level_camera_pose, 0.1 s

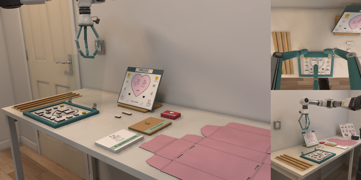R -258 108 1332, 0 100 -1, 31 -1 -95, 55, tips 0 -34 200, 29 17 199, -30 17 199. Base. Camera 394, -1 23 97, 100 4 0
R436527583500600499531499405055t500500500i500500500m500500500 B500500500

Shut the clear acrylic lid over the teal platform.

R432531579500600500531500405055
